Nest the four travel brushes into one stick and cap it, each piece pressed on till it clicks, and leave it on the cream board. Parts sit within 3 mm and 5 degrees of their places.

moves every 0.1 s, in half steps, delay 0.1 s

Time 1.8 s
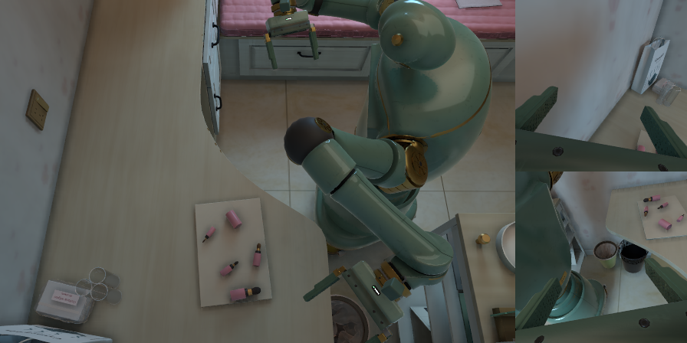C567 R532727425524554419404501472110e554748506 L533692252422535448451517585110e527665333

hold
L481484503496492505500
L451462506488482512500
R499500502 L434450510481476518500
L435450508478474519500
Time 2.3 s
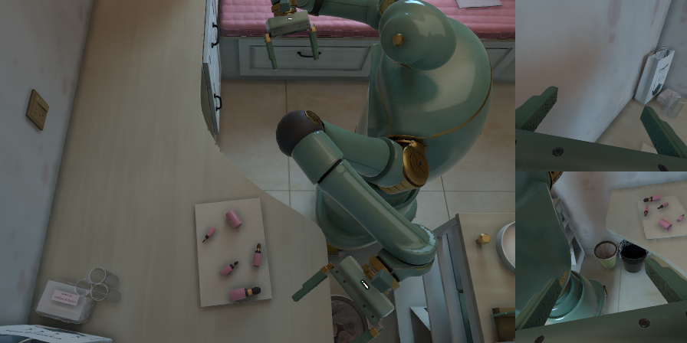C567 R531728425524554419404501472110e554748506 L524685252426525437441520578110e521673344

R503498499e500500500 L446454504478476521500e462598566
L454458504475476522500
L461462504475478522500
L467464505475478522500
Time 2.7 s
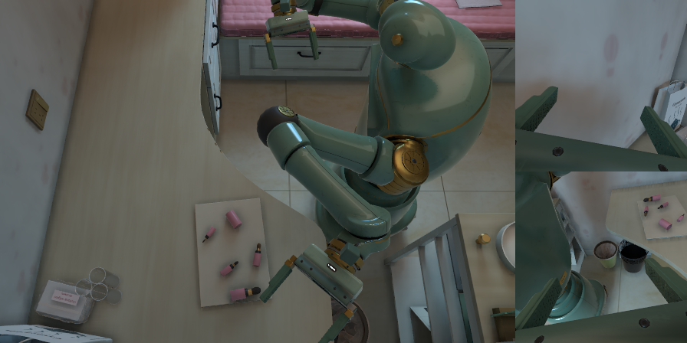C567 R531728425524554419404501472110e554748506 L514676253436503423425523563110e514693356

L476466505473480521500
L480468504474480519500
L487470505474480519500
L491470505471478520500
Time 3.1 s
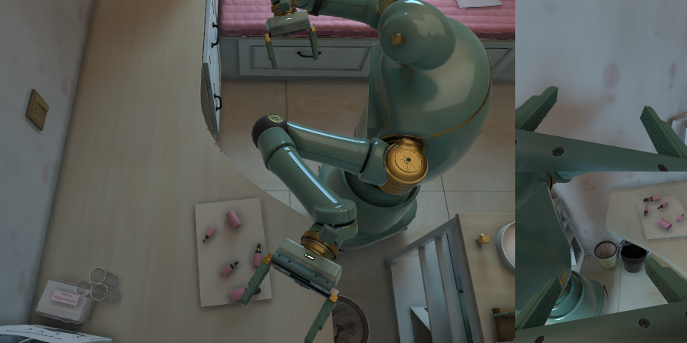C567 R532728425524554419404501472110e554748506 L509669254449480416414522546110e512712360

L497472507471478520500
L501476507472480518500
L507476510472478518500
L510478511472476518500
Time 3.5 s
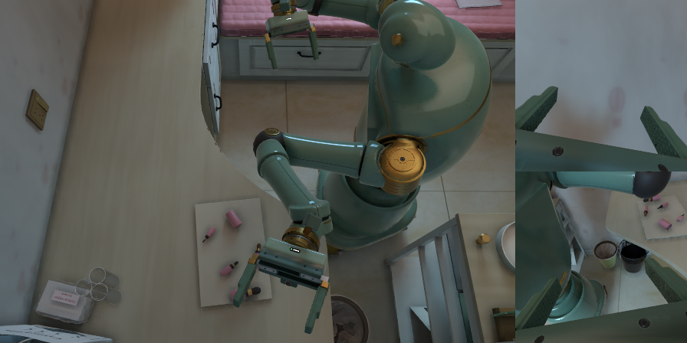C567 R532728425524554419404501472110e554748506 L509664256467457416406518528110e514730360

L513482515472476518500
L517484516473476516500
L520486520474476514500
L521488522473476516500
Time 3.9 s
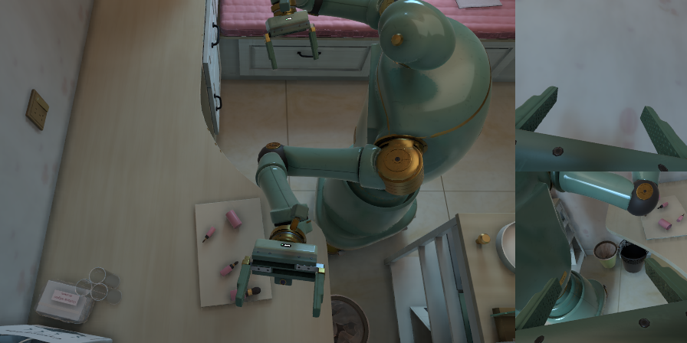C567 R531728425524554419404501472110e554748506 L511661260487438423401510508110e517743357

L522490523473476516500
L523492526473476516500
L524494529475474517500
L525496533477474516500
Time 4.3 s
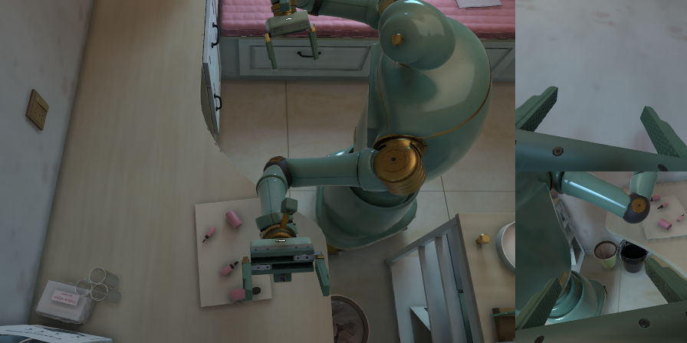C567 R532728425524554419404501472110e554748506 L516659266508423436401498489110e521753351

L524498535477474516500
L525498537475474517500e509518484
L525500542475474517500e507514485
L524502548477476518500e505512485
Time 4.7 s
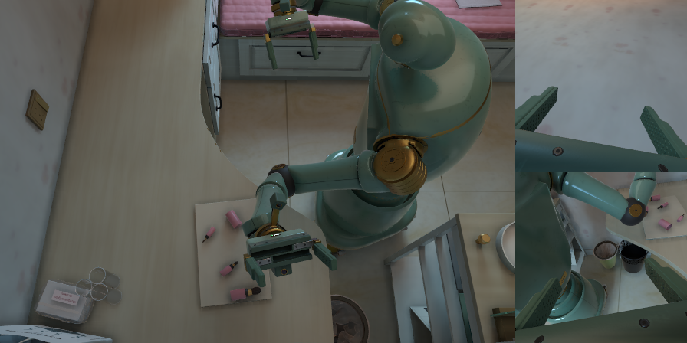C567 R532727425524554419404501472110e554748506 L520659275528416454405484472110e523757348

L521502551477476518500
L521502551477476518500
L520502553477476518500
L519504559476476520500
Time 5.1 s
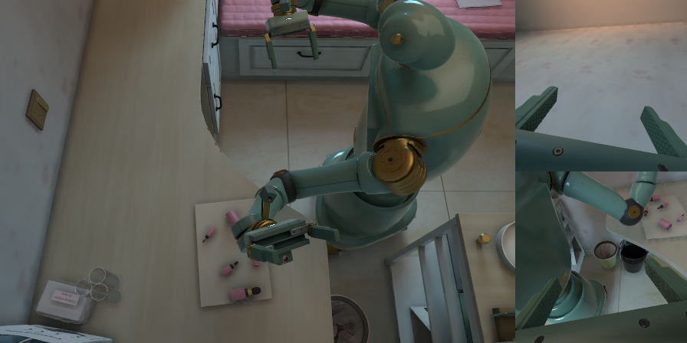C567 R532728425524554419404501472110e554748506 L524660286545414475414466461110e524759345

L517504565475478522500
L518504567473480521500e497496483
L517504569471480520500e497496483
L516506571471480520500
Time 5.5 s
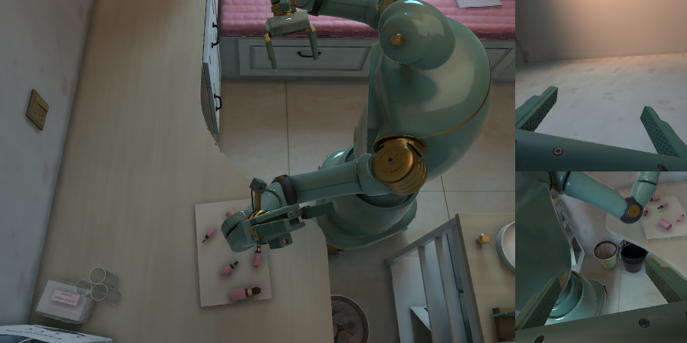C567 R532727425524554419404501472110e554748506 L527662300559420499427446458110e524759341

L514506572473482521500
L514508570473482521500
L514510570470484522500
L514512572470484522500
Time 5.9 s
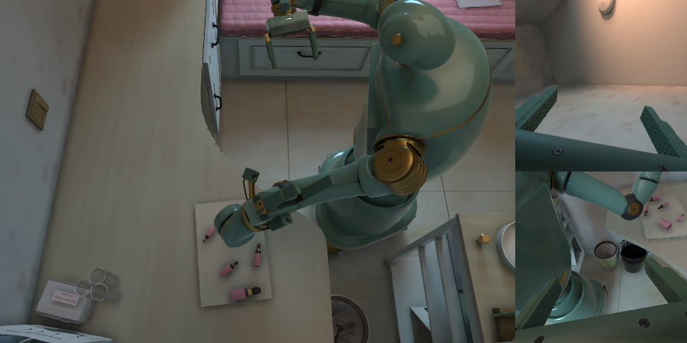C567 R532728425524554419404501472110e554748506 L529665316569431522441428463110e523759336

L513512569471482520500e493488477
L512514567471482520500e493486477
L512516567471484520500
L510516561473484521500
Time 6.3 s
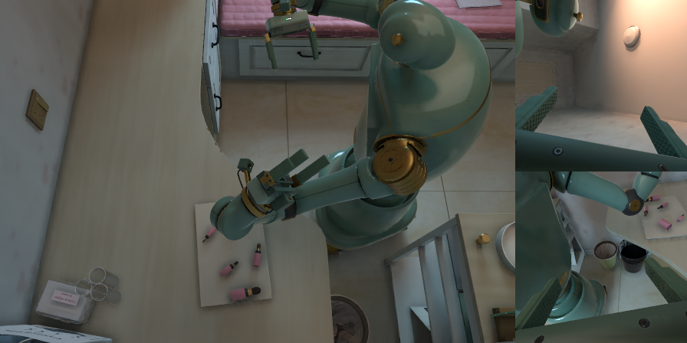C567 R532727425524554419404501472110e554748506 L531669330574449543455414474110e523757332

L508520561472482523500
L507524562471482524500
L506524560474480523500
L504524554475480522500e495482472
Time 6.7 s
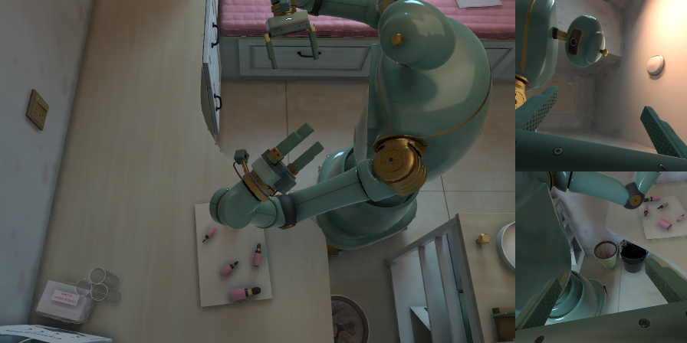C567 R531728425524554419404501472110e554748506 L532674343574471560472405488110e522754325

L501526551477482522500
L498528548476482524500
L495530546475480526500
L494530543477480527500
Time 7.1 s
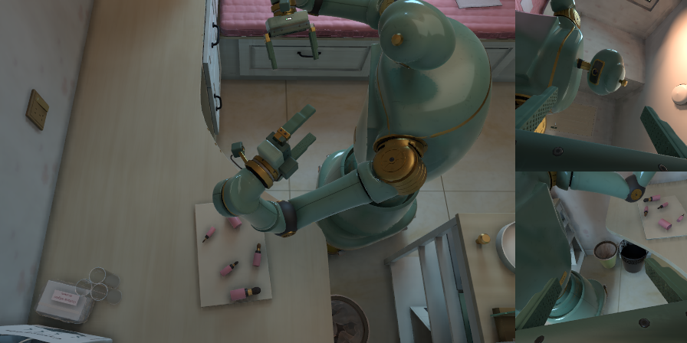C567 R531728425524554419404501472110e554748506 L531680353569495573489401503110e521750318

L492530538480480526500
L489528534480480526500
L485526533481480527500
L485526528483482528500
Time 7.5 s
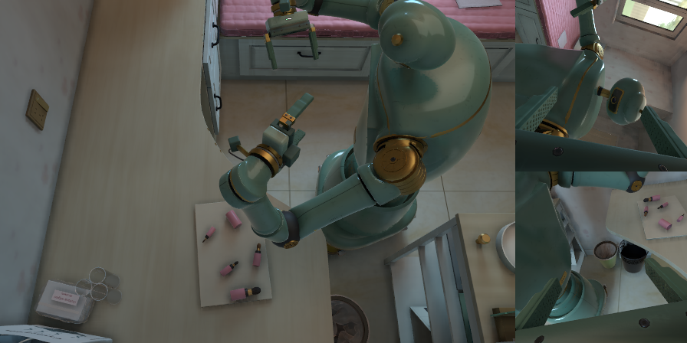C567 R532728425524554419404501472110e554748506 L528687361557519580507402518110e522744310

L482524525484482526500
L479522521484482526500
L478518519486482527500
L479516517488482527500
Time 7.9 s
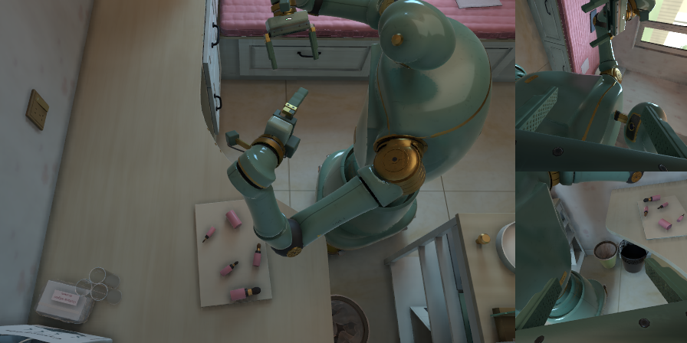C567 R531728425524554419404501472110e554748506 L524692366541538583522408532110e522738304

L480512515489484524500e499478487
L480510511490486522500e498480490
L486506507493492515500e500486491
L495502502497496507500
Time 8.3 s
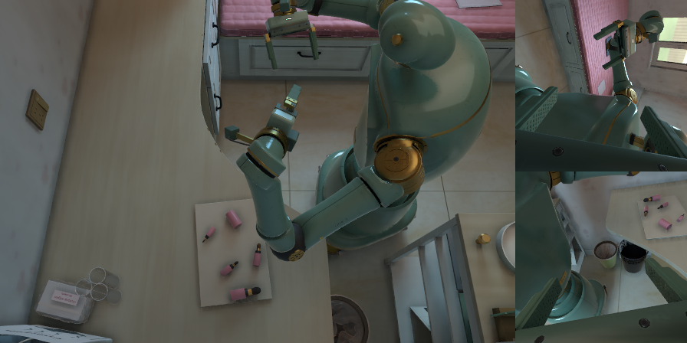C567 R531728425524554419404501472110e554748506 L519695368527550583532415541110e522734301

hold
hold
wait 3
L504498502
hold
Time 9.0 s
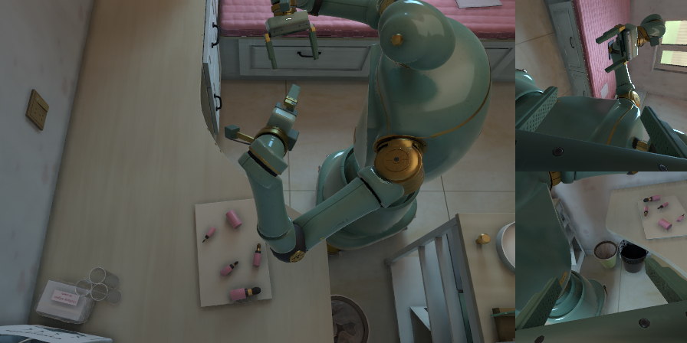C567 R532728425524554419404501472110e554748506 L519695368525550583533415541110e522734301

hold
hold
B501500503
B502499511
B504497522
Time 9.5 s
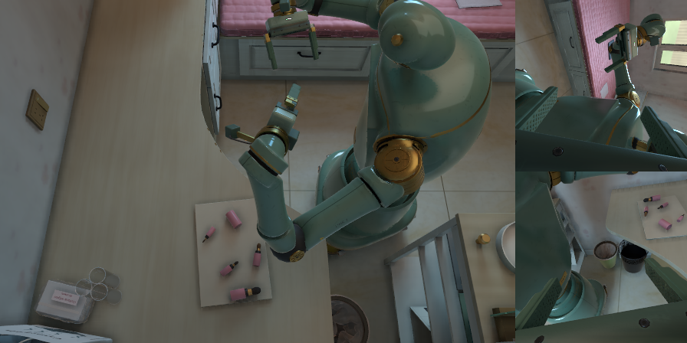C567 R531727424524554419404501472110e552748505 L520694368525550583532415542110e523734300

B506496532
B508496542
B510495551
B512494561
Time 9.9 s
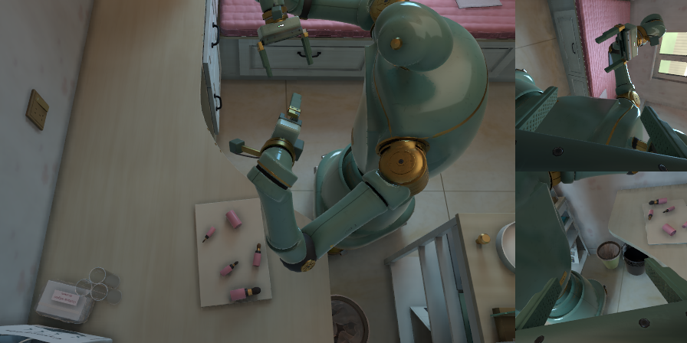C567 R526728416533554422408501462110e536748498 L520694359516550585528415545110e533734290

B513493567
B514493573
B515493576
B516492579
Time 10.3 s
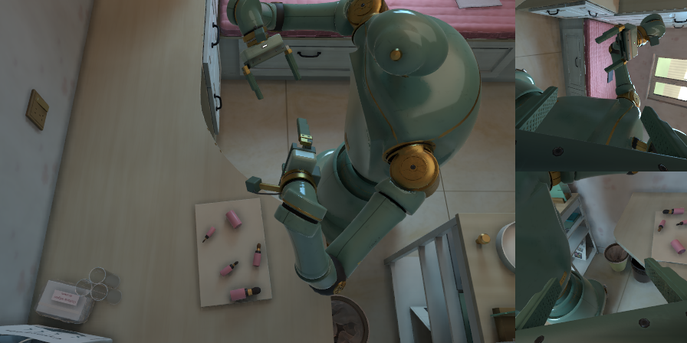C567 R518728399548554431417501444110e511748481 L525694342498550586518415550110e551734277

B516492580
B516492580
B515493577
B514493574
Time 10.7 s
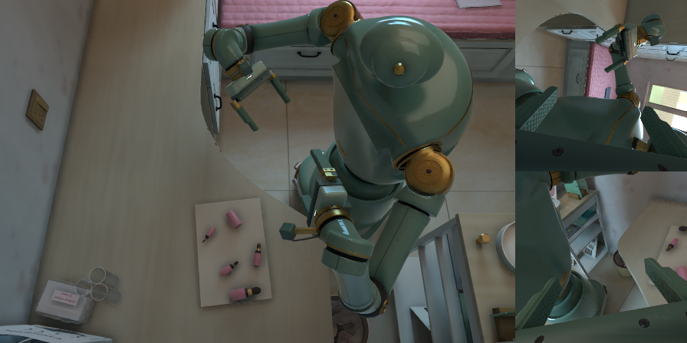C567 R514728378563554444433501426110e487748455 L534694323478550584506415552110e575734267

B513493567
B512494562
B511495554
B509495545
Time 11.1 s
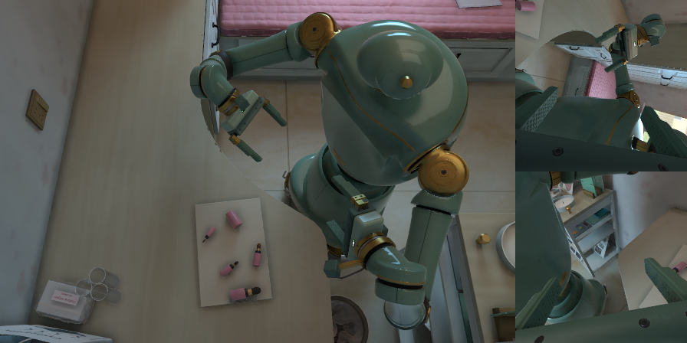C567 R514728360573554458449501414110e474748432 L544694311462550578495415553110e595734263

B507496535
B505498524
B502499513
hold
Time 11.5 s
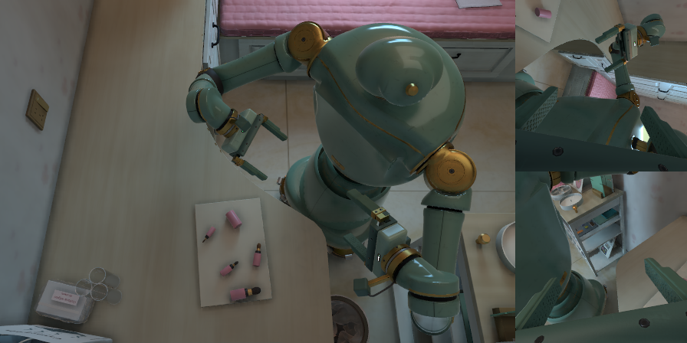C567 R516728351576554465457501410110e470748422 L550694305455550574490415552110e603734263

hold
hold
hold
hold
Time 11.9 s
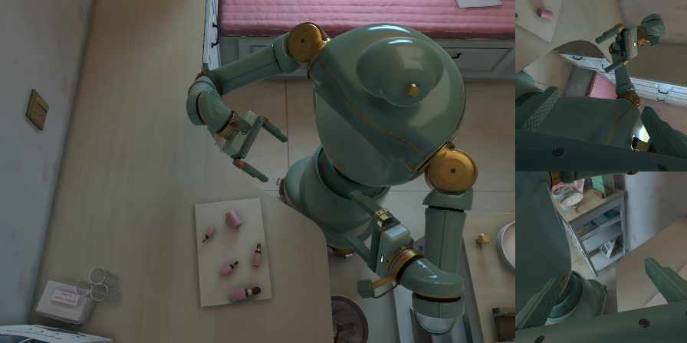C567 R516728351577554465458501409110e470748422 L550694305455550574490415552110e603734263

hold
R495506496502508501460 L485518500493496501460
R487516490504516502460 L469542497485490500460
R481522485504522502460 L453560497478486501460
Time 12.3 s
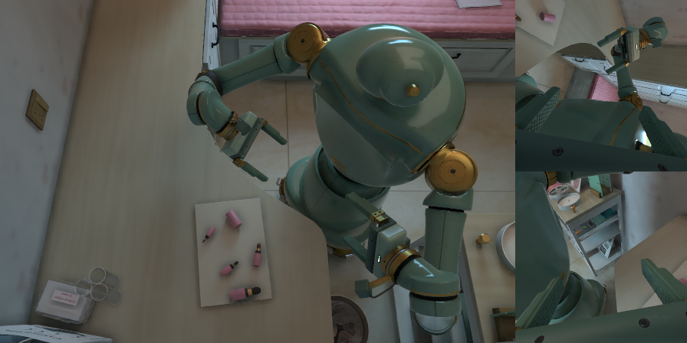C567 R515729350574555461452502412071e470749423 L547699305452554569488418556074e604734263

R478526481506526501464 L443570494473484501463
R479528479508528501500 L440576493471482500500
R477530479507530503500 L440578493471482500500e498516505
R476530480505530502500 L442576493471482502500
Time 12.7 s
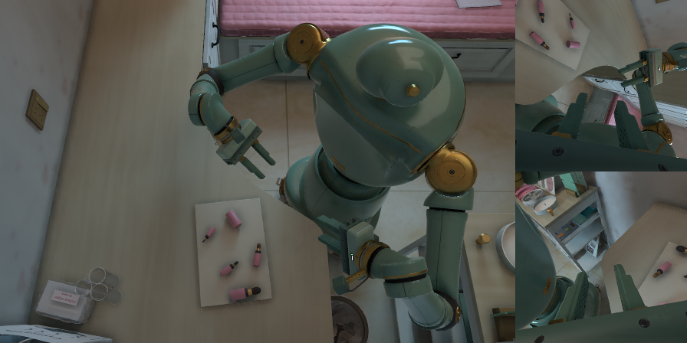C567 R510735345564558450435506424035e471751426 L535715303445566551481431570037e605737263

R476530480506530501500 L440576493471480502500
R476530480507530503500 L441574491471480502500
R473532481507530503500 L441576491469480501500
R473530481507530503500 L441576491469480501500
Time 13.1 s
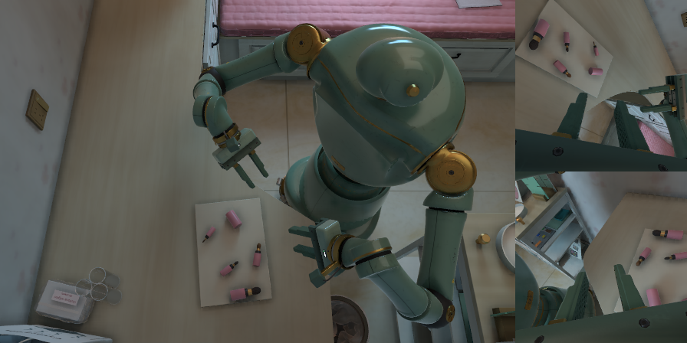C567 R504742341551562440420508440035e472754429 L522732301440575528471447580037e603740265

R473530481506530501500e510516502 L440574493471482502500
R475530482506530501500 L442574492471482502500
R475530482507530503500 L442574492471482502500e472502509
R475530482507530503500 L442572492471482502500e471482502
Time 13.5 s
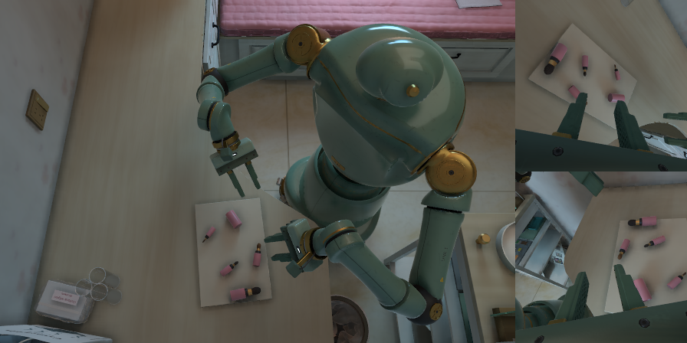C567 R499749337536566434409510460035e474757430 L509748298438578503460465585037e597742267

R475530482507530503500 L443572490471480502500e464472501
R475528482507530503500 L444572492471482502500e456452500
R476526485505528502500 L445570495471482500500e444412497
R479524488505524502500 L449570492471482500500e426378508
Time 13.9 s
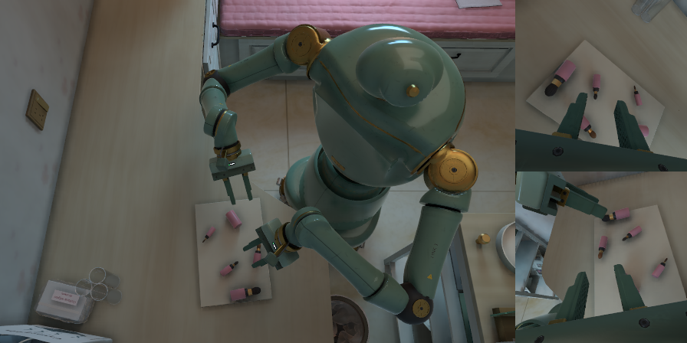C567 R493756333520570431402510481035e475758429 L497764297439576478449484584037e588730266

R484520491504518502500 L451570487471482500500e412374530
R492510494502512501500 L459562484475484502500e412398548
L469548486479488502500e427434550
L484524493488492501500e457468533
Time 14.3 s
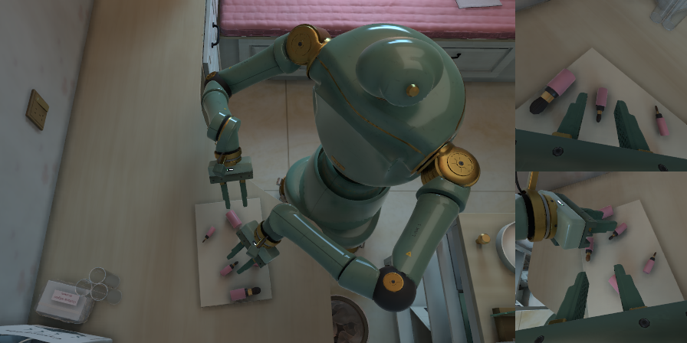C567 R491758331513571431401509491035e475759428 L488778294442570458440498580037e570710274

Le483488514
L500498500
hold
L500502500
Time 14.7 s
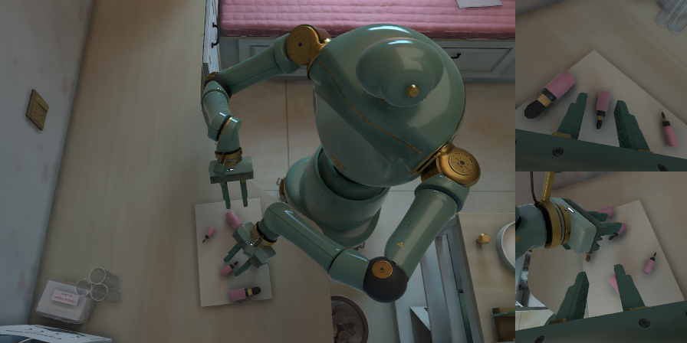C567 R491758331513571431401509491035e475759428 L487779293443569456439500579037e568709276

L489516500498502499500
L477532498e479516517
L476540496e478516521
L483538494e482516516
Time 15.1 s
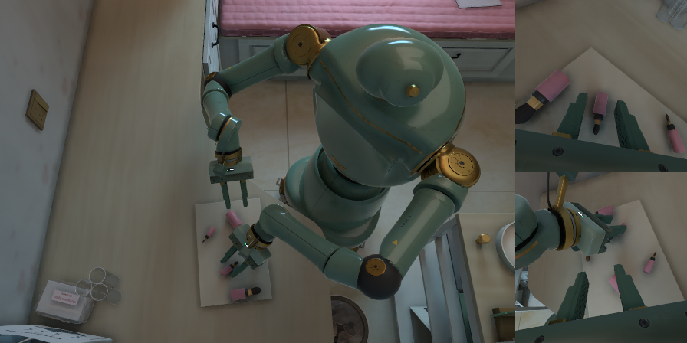C567 R491758331513571431401509491035e475759428 L483785292443569456439501579037e565712279

L492526494e490512508
L497514497
hold
hold
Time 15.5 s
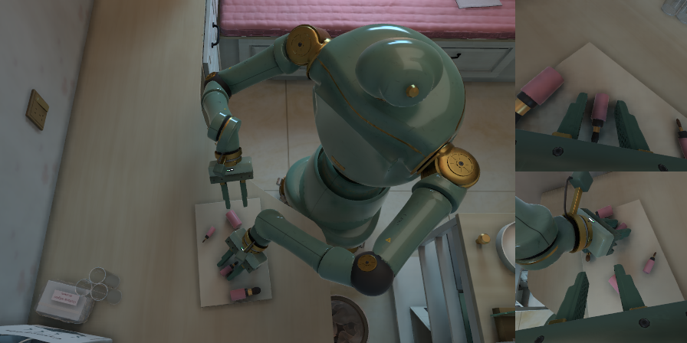C567 R491758331513571431401509491035e475759428 L482789291443569456439501580037e563713280

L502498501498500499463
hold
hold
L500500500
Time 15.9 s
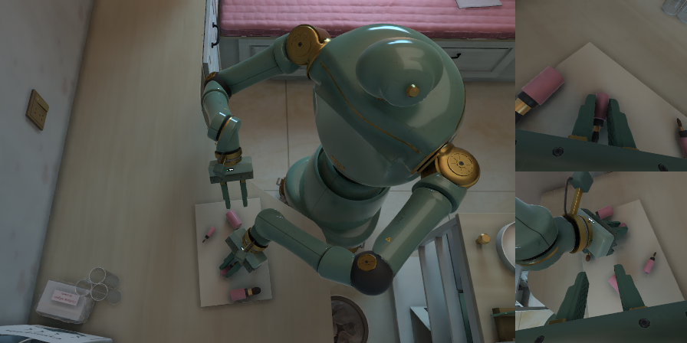C567 R491758331513571431401509491035e475759428 L482789291443569455439501579017e563713280

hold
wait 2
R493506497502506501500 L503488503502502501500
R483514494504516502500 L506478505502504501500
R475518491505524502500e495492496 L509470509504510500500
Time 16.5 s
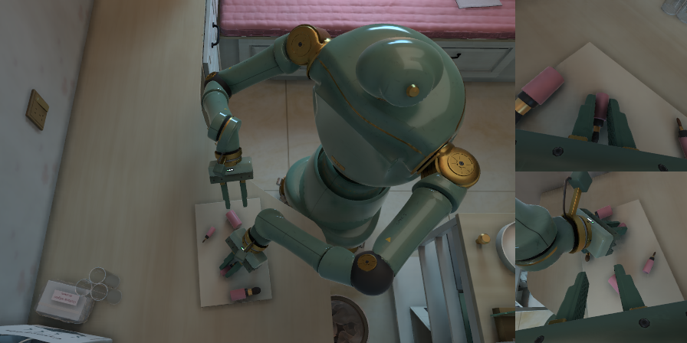C567 R490760331511572432401509494035e475759428 L482787292443569456440501580017e564712279

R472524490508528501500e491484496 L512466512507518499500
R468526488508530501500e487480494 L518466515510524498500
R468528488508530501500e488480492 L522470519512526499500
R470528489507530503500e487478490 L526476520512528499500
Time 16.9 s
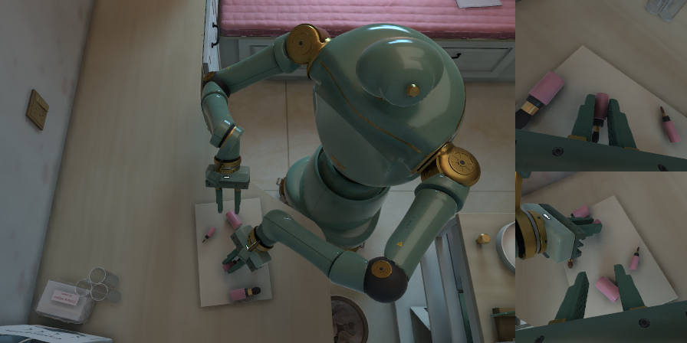C567 R484765328496576435401507515035e473755427 L485781294438572469452497587017e572707273

R470528489507532503500e483472488 L528478521512528499500
R472528490507532503500e475456487 L531480523512528497500
R473528492508530501500e469438486 L532484526512528497500
R475530493506530501500e469428482 L535488525512528497500
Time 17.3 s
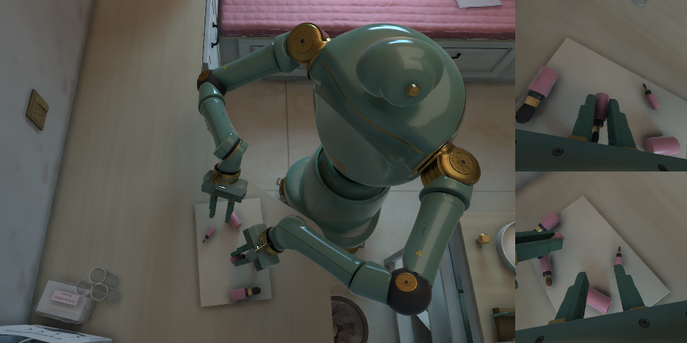C567 R477772325480579442407504537035e468746424 L491776299435575488470489595017e582705268

R476530494506530501500e476432476 L534490522511526496500
R481524494505526502500e484446471 L530494520510522498500
R488518497504518502500e492460474 L523496517507518499500
R494510499502510501500e495478487 L512498508504510500500
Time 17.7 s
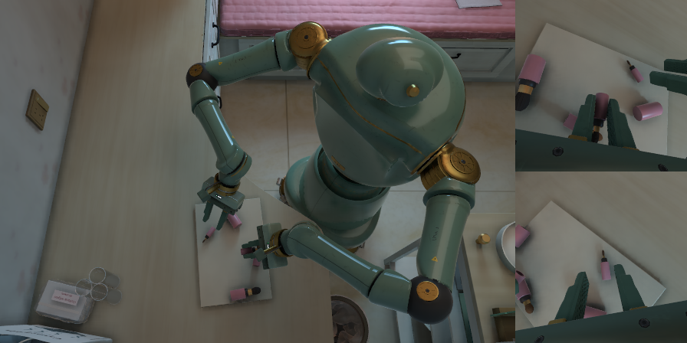C567 R473778324468581451417501555035e465734418 L498775304435576505487482598017e589703265

hold
L502500501
R502498501
hold
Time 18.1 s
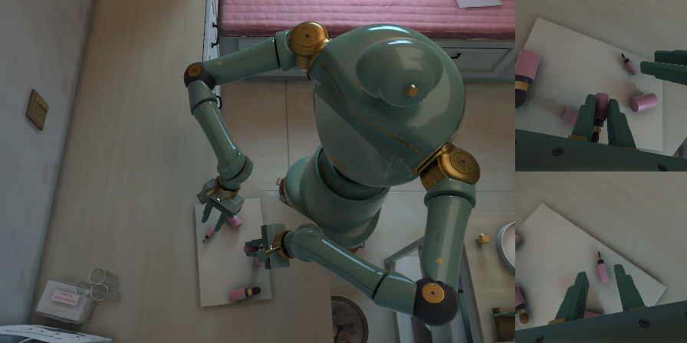C567 R472779324467581452418500558035e465734418 L499775305435576508490481598017e589703265

hold
R502498501
hold
hold
R502498501
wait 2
R498520495502500501500e503500493
R496542489e503502488
R494548489e504504486
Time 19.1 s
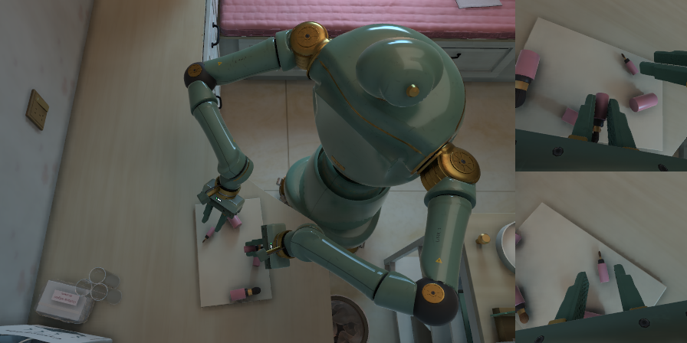C567 R472782323466581453418500557035e465734416 L499775305435576508490481598017e589703265

R493542490e502504490
R496526494e501504492
R499514497e502504496
hold
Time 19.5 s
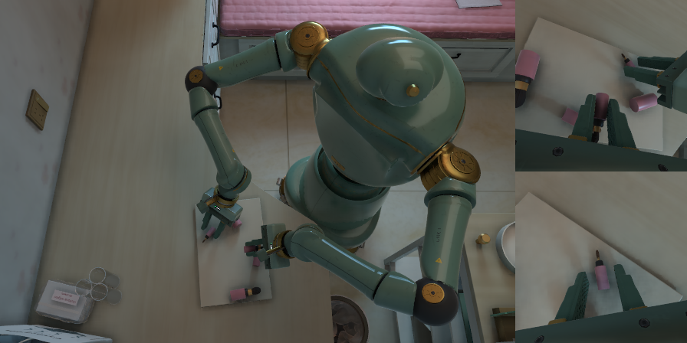C567 R471790321466582453418499557035e465735415 L499775305435576508490481598017e589703265

hold
hold
R500498500500500500465
hold
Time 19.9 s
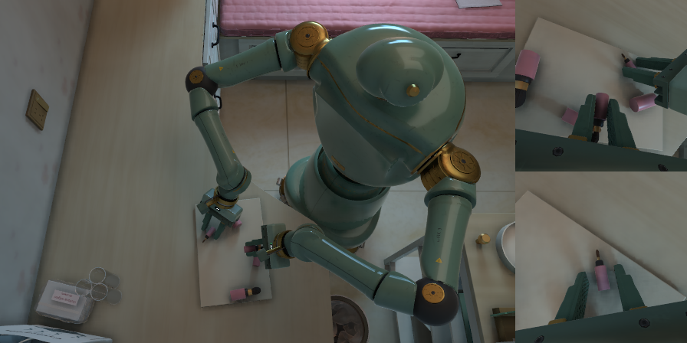C567 R471790321466582453418499557033e466735415 L499775305435576508490481598017e589703265

hold
R502500501
hold
hold
R502488501499498502500 L502498501
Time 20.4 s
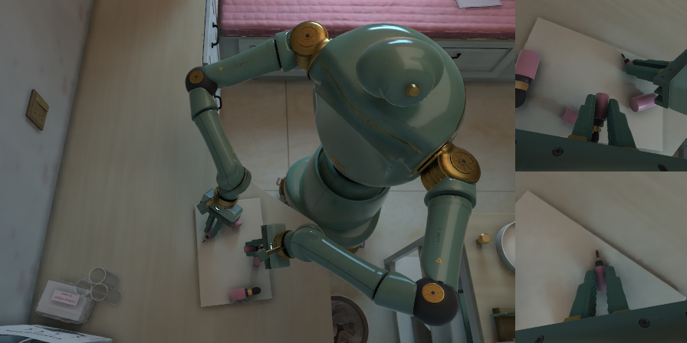C567 R471790321466581453418499557013e466735415 L499775305435576508490481598017e589703265

R503478499498494504500
R502474496496486505500 L503498499
R502478495495478506500
R503482493492470507500 L500500500499500502500
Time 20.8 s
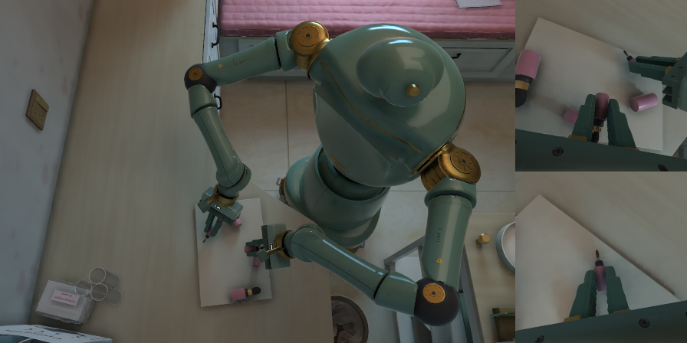C567 R471785320468579448413498549013e465733417 L499775305435576508490481598017e590703265

R506484492491466509500 L498498499
R506486492491464511500 L498498499
R504486491491464511500
R504486491491466509500
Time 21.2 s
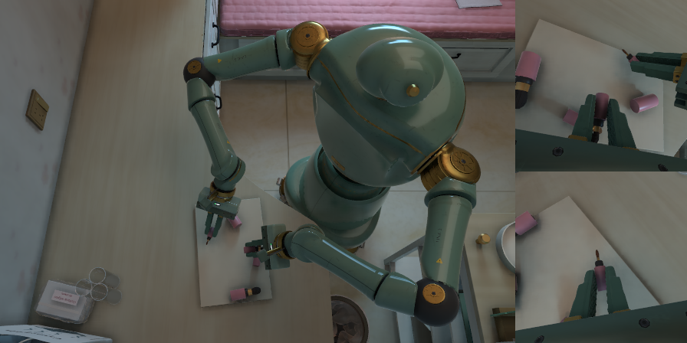C567 R472783318478573436403493525013e464733422 L499775304435575508490481598017e590703265

R505486489491466509500
R505488489491466509500e495488515
R507490490491464509500
R507490490491464509500
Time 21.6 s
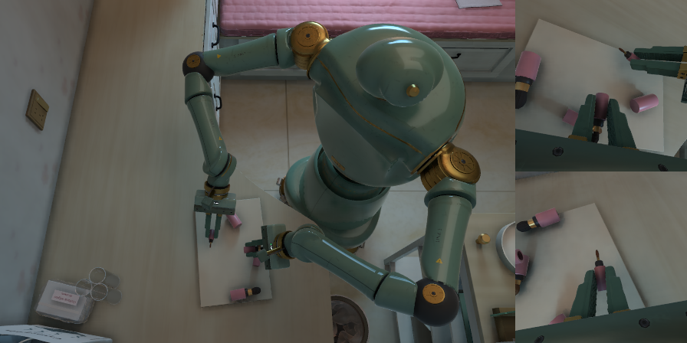C567 R473780316491568427401487500013e463731426 L498775304435575508490481598017e590704264

R505490489491466509500
R508492488493466510500
R508492488492466512500
R508492488491464511500
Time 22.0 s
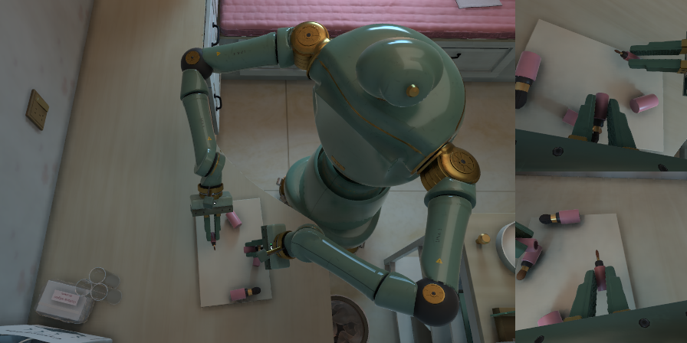C567 R475779313506564423405479476013e462728426 L498775304435575508490481598017e590703265

R507492490491464509500
R507494490491466509500
R507494490491466511500
R507496490491466511500
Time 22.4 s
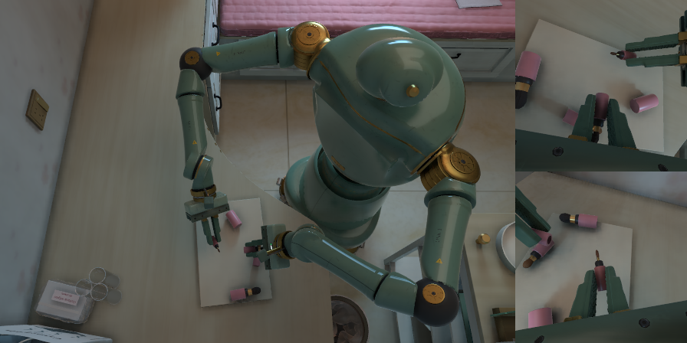C567 R476778311521560423416470454013e462727424 L499775304435575508490481598017e590703264

R509496489493464510500
R511496490493464510500
R510496492491464511500
R510498492491464511500
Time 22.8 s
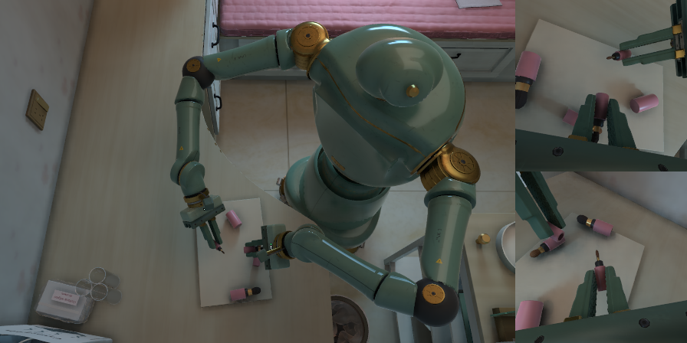C567 R478777308537557427433462436013e464733420 L499775304435575508490481598017e590703265

R509498491491466511500
R509498491492466512500
R510498492492464512500
R510498493491464509500
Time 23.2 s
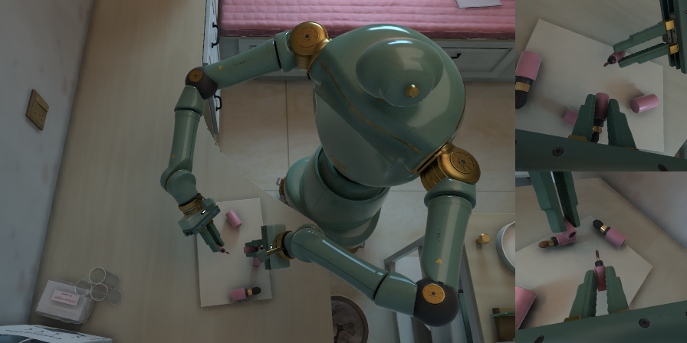C567 R480777306551556435455453424013e466735412 L498775304435575508490481598017e590703265

R510500493491466509500
R511500494492466512500
R513498495492464512500
R513498495492464512500
